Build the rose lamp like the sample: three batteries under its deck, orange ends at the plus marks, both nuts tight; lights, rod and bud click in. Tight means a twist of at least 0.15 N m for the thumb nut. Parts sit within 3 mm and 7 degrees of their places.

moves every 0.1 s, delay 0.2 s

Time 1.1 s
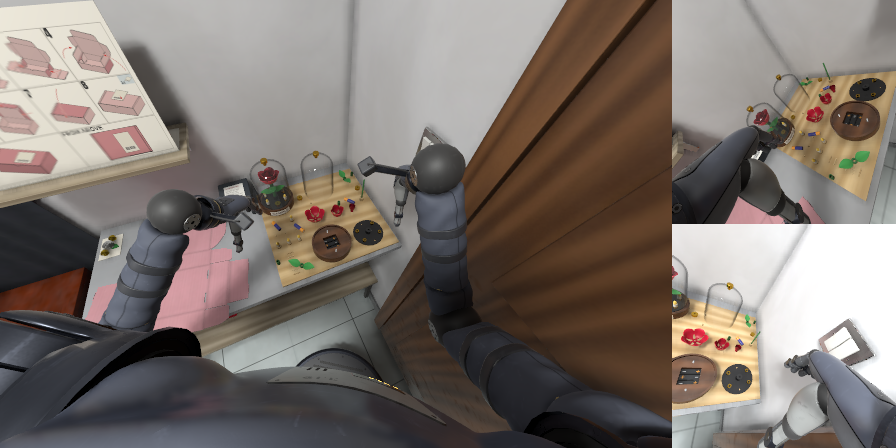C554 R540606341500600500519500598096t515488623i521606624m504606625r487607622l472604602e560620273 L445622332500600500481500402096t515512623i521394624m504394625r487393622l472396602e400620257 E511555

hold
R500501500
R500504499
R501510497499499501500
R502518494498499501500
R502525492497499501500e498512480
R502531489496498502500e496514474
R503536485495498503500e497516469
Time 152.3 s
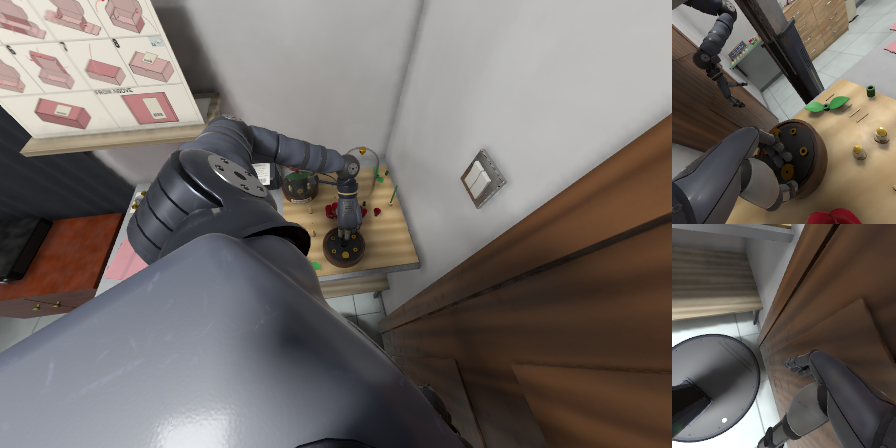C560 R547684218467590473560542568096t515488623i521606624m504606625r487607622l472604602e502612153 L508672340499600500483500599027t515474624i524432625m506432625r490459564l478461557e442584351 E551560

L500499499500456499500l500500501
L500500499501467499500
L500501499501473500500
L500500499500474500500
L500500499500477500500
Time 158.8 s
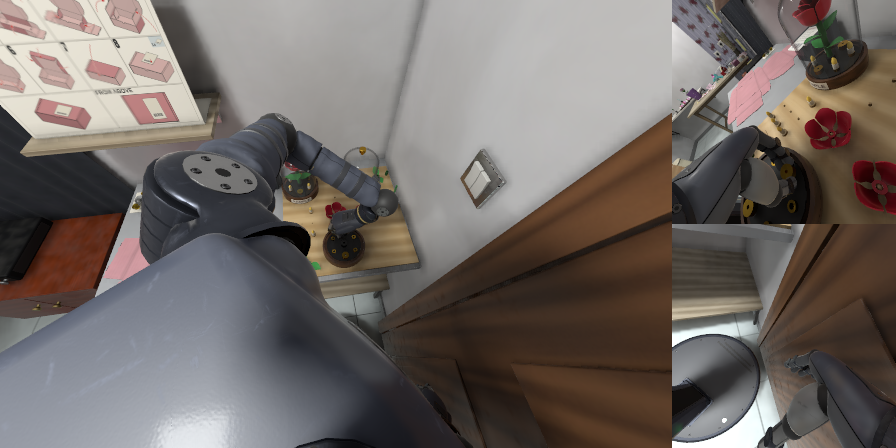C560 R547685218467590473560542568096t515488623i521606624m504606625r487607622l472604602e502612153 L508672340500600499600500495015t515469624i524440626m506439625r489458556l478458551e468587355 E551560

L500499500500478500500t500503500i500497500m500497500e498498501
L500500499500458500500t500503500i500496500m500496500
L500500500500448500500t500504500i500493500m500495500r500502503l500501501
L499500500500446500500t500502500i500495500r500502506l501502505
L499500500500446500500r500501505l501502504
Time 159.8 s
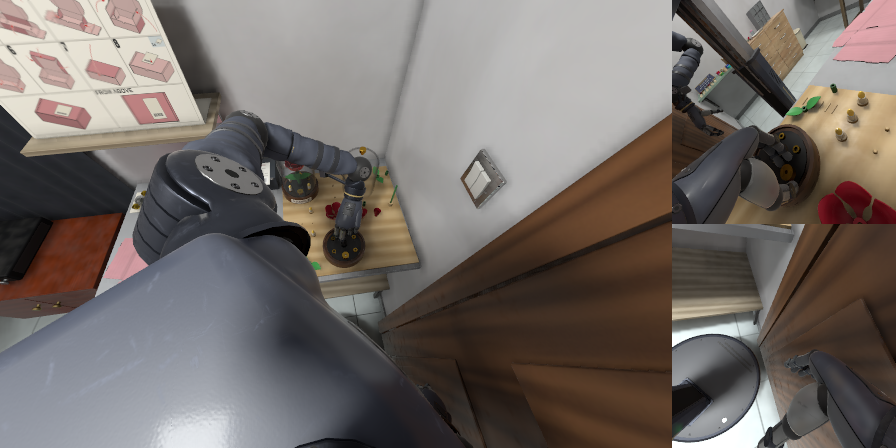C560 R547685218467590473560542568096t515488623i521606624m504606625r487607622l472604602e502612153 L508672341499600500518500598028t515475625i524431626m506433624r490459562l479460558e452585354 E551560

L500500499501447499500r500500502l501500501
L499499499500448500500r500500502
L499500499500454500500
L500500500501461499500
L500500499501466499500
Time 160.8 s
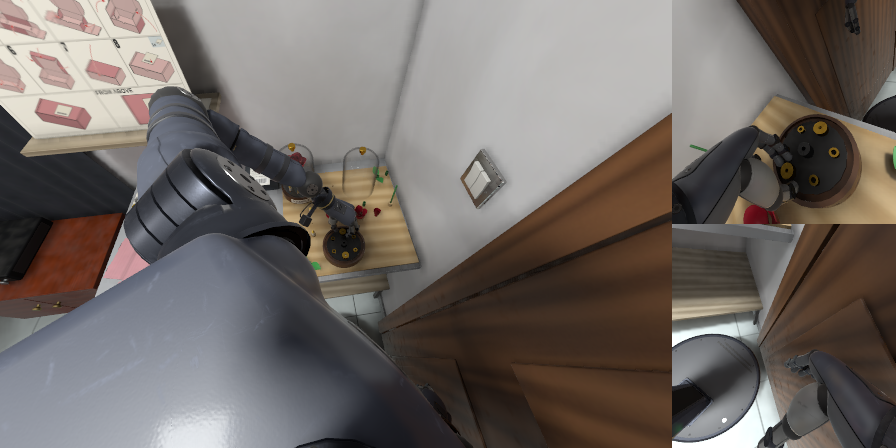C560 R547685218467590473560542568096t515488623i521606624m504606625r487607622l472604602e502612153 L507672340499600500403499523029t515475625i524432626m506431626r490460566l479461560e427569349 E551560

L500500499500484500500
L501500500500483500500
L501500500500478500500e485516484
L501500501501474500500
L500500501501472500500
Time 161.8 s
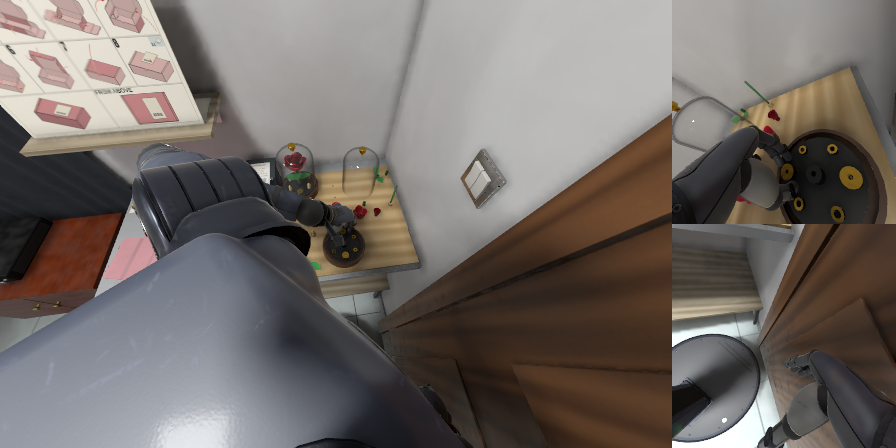C560 R547684218467590473560542568096t515488623i521606624m504606625r487607622l472604602e502612152 L508672340500600499425499434029t515475625i524432626m506431626r490460566l479461560e416587332 E551560

hold
Lt500494500i500506500m500505500
hold
Lt500494500i500506500m500506500
Lt500495500i500506500m500506500
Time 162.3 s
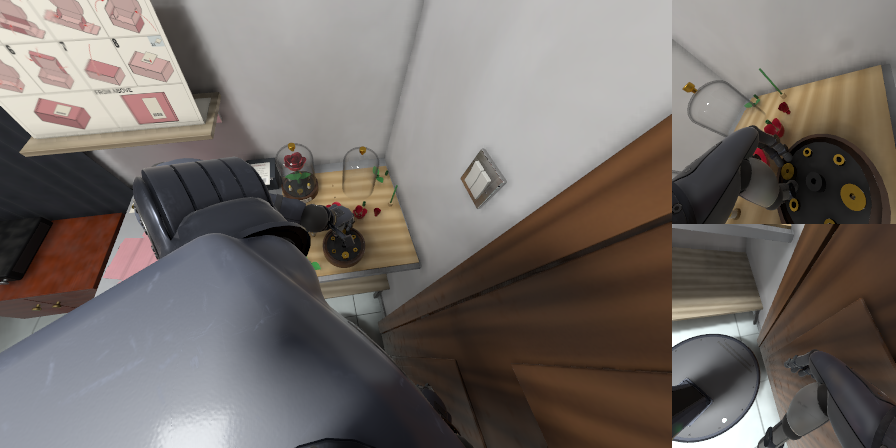C560 R547684218467590473560542568096t515488623i521606624m504606625r487607622l472604602e502612152 L507672340500600499435499424023t515472625i524434626m506434626r490460566l479461560e416594326 E551560

Lt500500499i500502500m500506500
Lm500506499
Lt501494499i499505499m500501499
Lt501488498i499506498m500502498r500500498l500500498
L500500499i499506498r500500497
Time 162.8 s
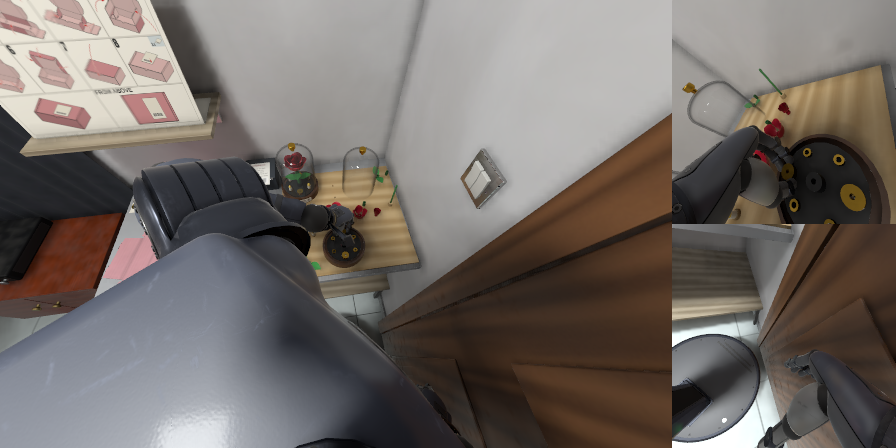C560 R547684218467590473560542568096t515488623i521606624m504606625r487607622l472604602e502612152 L508672340500600499435499424017t514470624i524438626m506440626r490460566l479461560e416594326 E551560

Lm500503498l501500497
L501501500500509500500i499507498m500504498r500500497
L501501500500530500500t502490497r500500497l501499497
L501501499500543500500
L500501500500538500500t502488496r500500497l500500498
L500501500499529499500i498507498m500505498l500500498
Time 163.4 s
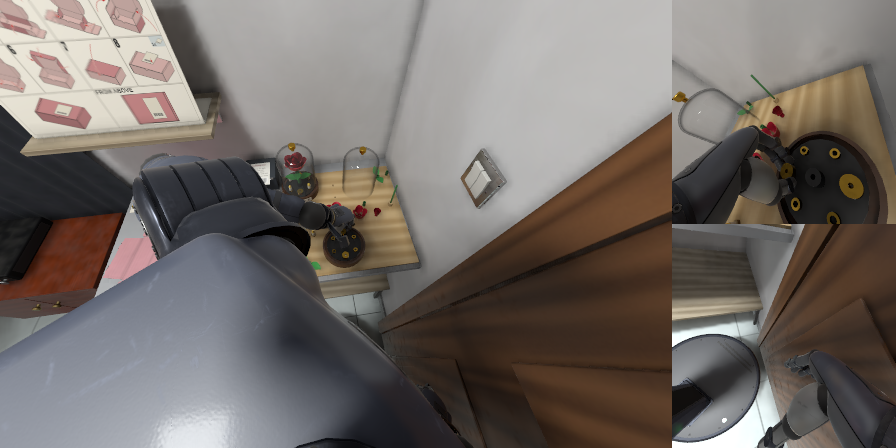C560 R547684218467590473560542568096t515488623i521606624m504606625r487607622l472604602e502612153 L508672340499600500421499439014t514468625i525439626m506439625r490460562l479461556e416588331 E551560

L500501499499526499500t501487497r500499497l500500498
L500501499499525500500l500499498
L500501499500521500500r500499498l500499498
L500501499500516500500
L500501499499514500500
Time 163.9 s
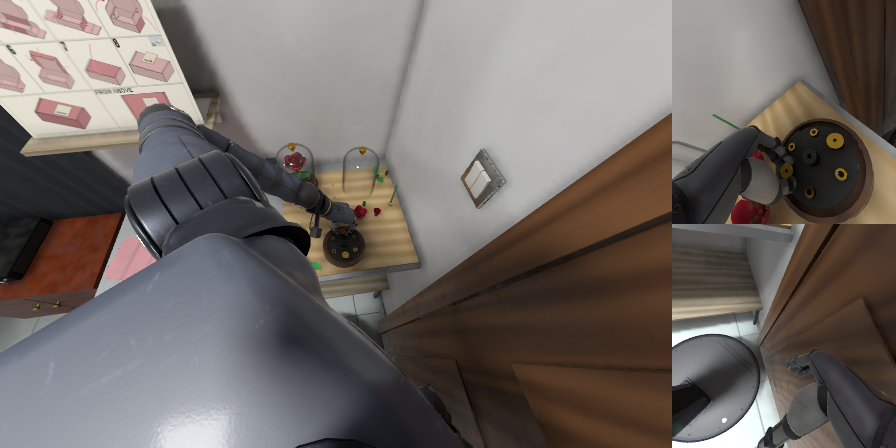C560 R547684218467590473560542568096t515488623i521606624m504606625r487607622l472604602e502612153 L508672340500600500400500493014t515468625i524439626m506440625r490459558l479460553e422573344 E551560

L500501499499514500500t501487496r500499499l500499499e514489512
L500501499500515500500
L500501499500515501500
L500501499500515501500
L500501499500518500500
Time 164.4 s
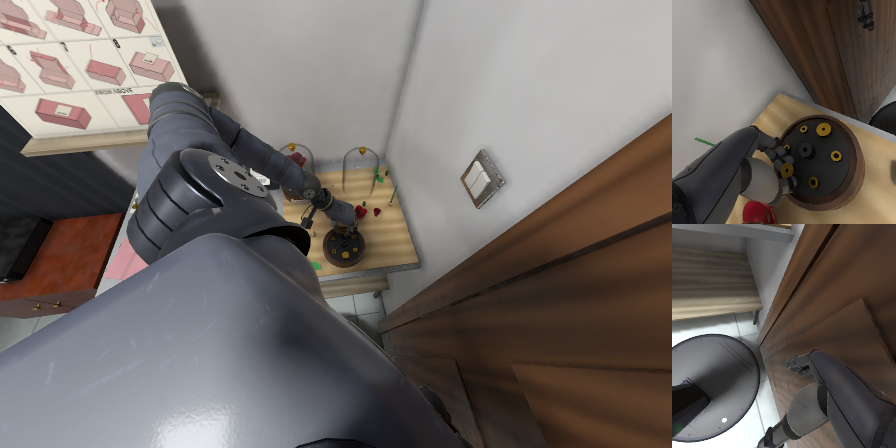C560 R547685218467590473560542568096t515488623i521606624m504606625r487607622l472604602e502612153 L508672341500600500402500521014t516468625i524438626m506440625r490458556l478458551e429568350 E551560

L500501499499528500500
L500501499499537500500e514510505
L500501499499543500500
L500501498500550500500t499488496i498509497r500499500
L500501498500554500500
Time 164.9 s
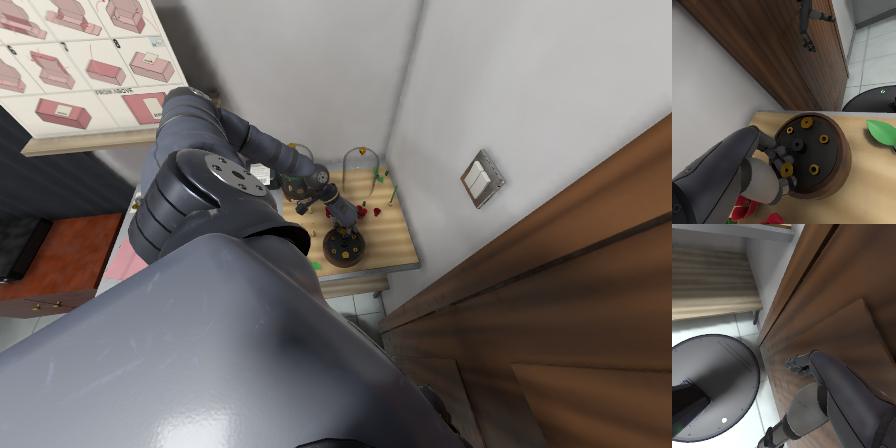C560 R547685218467590473560542568096t515488623i521606624m504606625r487607622l472604602e502612153 L508672341500600500421500562014t516467625i524438626m506439625r490458556l478458551e433571352 E551560

L499501499499555500500
L499501499500555501500e540514507
L500501499500556501500
L500500500500556501500t501487496i499507498m500504499
L499501500500555500500e534506503
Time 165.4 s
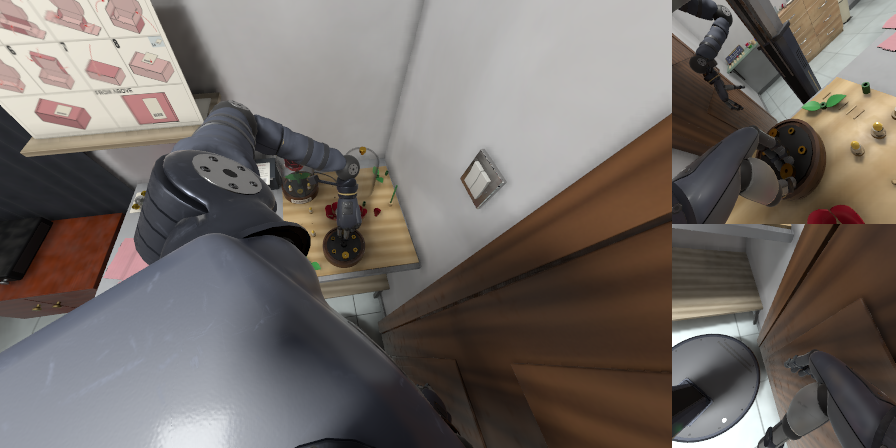C560 R547685218467590473560542568096t515488623i521606624m504606625r487607622l472604602e502612153 L508673340501600500507500600014t514468624i524439626m506440625r490457556l478458551e450580355 E551560

L499501500501555500500
L499500500501555500500
L499500500500555501500
L499500500500555501500e518498501
L500500500500542500500
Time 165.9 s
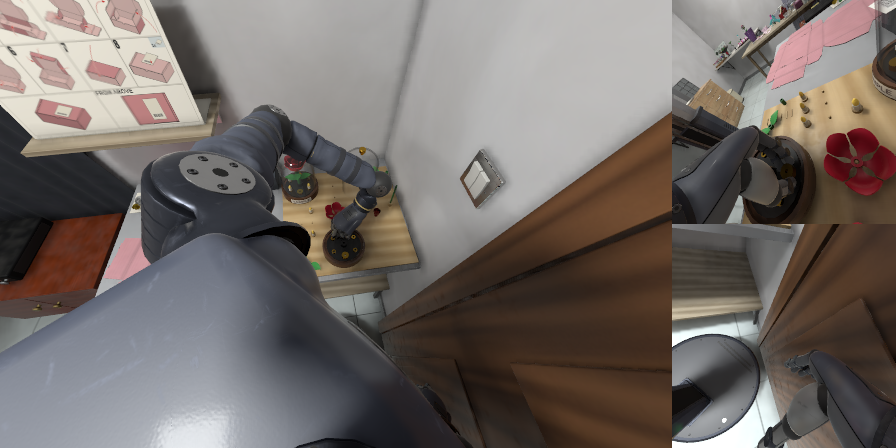C560 R547685218467590473560542568096t515488623i521606624m504606625r487607622l472604602e502612153 L508673340501600499590500544014t514468624i525440626m506440625r490457556l478458551e466583356 E551560

L500500500500520500500
hold
hold
L499499500t501490498i499505499m500503499
L499498500t500497499i500502499m500501499
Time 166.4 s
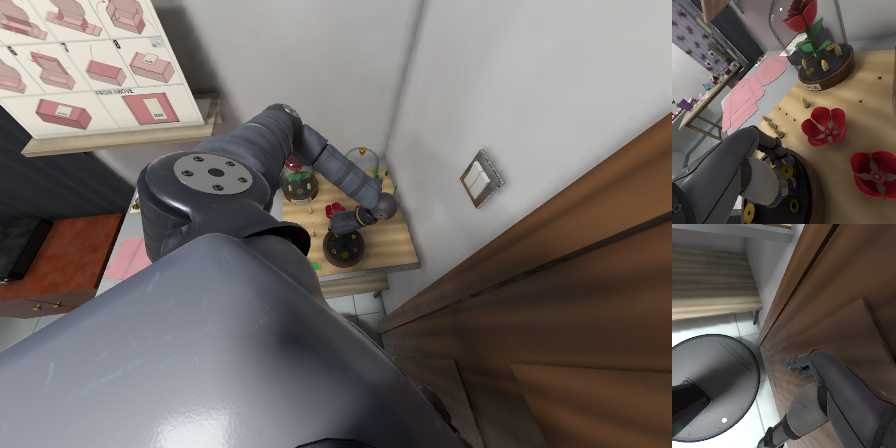C560 R547685218467590473560542568096t515488623i521606624m504606625r487607622l472604602e502612153 L508673340500600499599500485014t514469624i525440626m506440625r490457556l478458551e472583357 E551560

Lt500501500i500499500m500499500
L500499500501496500500t500502500i500498500m500498500
L500499500501477500500t500502500i500496500m500496500
L500500500500456500500t500503500i500495500m500495500
L499500500500447500500t501505500i499493500m500494500r500502503l501502504
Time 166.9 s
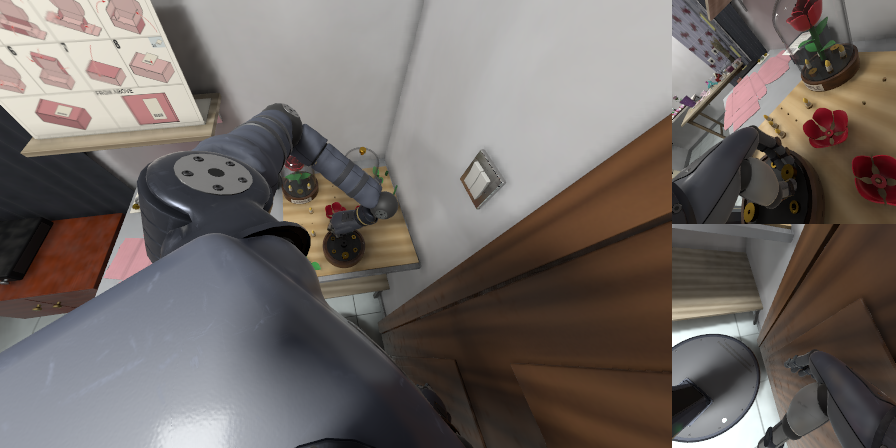C560 R547685218467590473560542568096t515488623i521606624m504606625r487607622l472604602e502612153 L508672340500600500600500492018t514471625i525438626m506438625r490457556l478458551e472582357 E551560

L500500500500445500500i499495500r500502507l500501503e480498500
L500500500500445499500t501501500i499498500r500500505l501502506
L500500500500445499500r500500502l500500503
L499500500500446500500r500500502l500500503
L500500500500446500500l500500502e464490497
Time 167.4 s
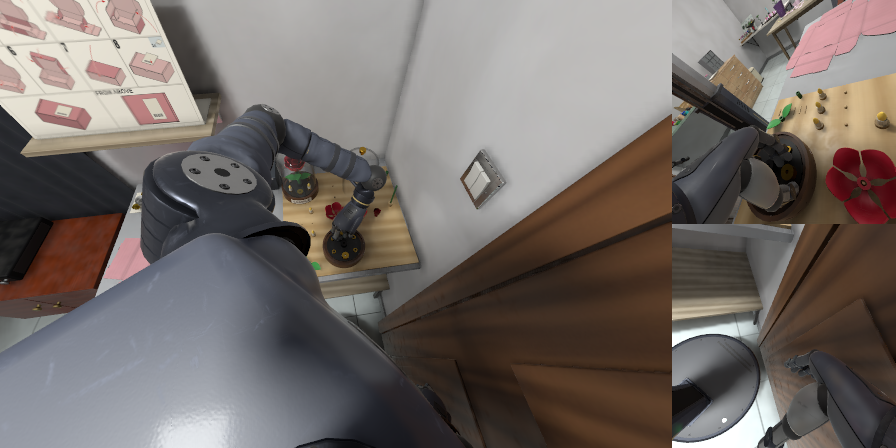C560 R547685218467590473560542568096t515488623i521606624m504606625r487607622l472604602e502612152 L508672340500600500560500580029t515476625i524431626m506432625r490458562l479460556e462583356 E551560

L501500499500445499500
L501501498500445499500r500500502
L500500499501446499500l500500501
L500500499501447499500
L500500499500452499500r500501501e475480494
